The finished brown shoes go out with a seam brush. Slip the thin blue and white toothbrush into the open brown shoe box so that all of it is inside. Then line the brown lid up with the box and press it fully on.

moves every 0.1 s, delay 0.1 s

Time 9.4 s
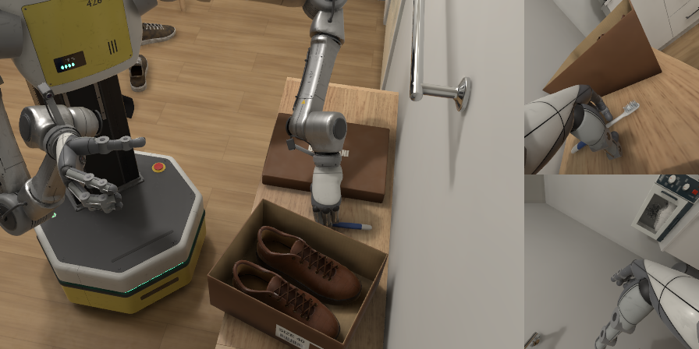C549 R448674398597483483482497402104t509490633i525612635m507613635r489613631e368763445 L540783453510599497505502600012t516469622i518429624m507453580r489457571e540694559

L524484494500505500500
L527495493500505500500
L522505494500504499500
L511510497
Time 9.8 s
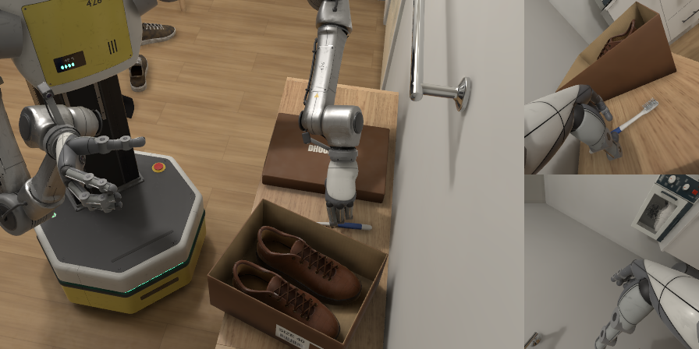C549 R448674398597483483482497402104t509490633i525612635m507613635r489613631e368763445 L549777451510599496510503599013t516470622i518429624m507453580r489457571e541685555

L503511500
L499511501
L498509500500500500500
L499505500
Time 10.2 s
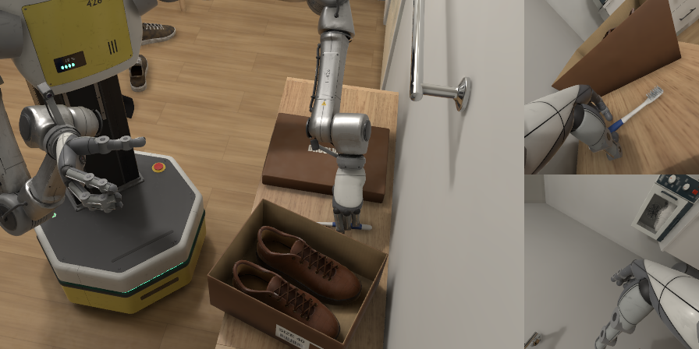C549 R448674398597483483482497402104t509490633i525612635m507613635r489613631e368763445 L552782450510599496512502599013t516470622i518429624m507453580r489457571e541687551

L499502501
hold
Lt500499500
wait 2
Lt500498500i500502500
L499501500t501495500i501505500
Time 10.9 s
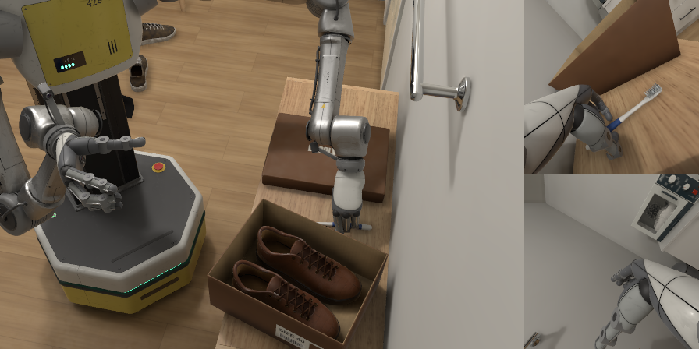C549 R448674398597483483482497402104t509490633i525612635m507613635r489613631e368763445 L552784450510599496512503599012t516469622i518429624m507453580r489457571e541688551

hold
Lt501495500i501505500
Lt501495500i500505500
L498500501
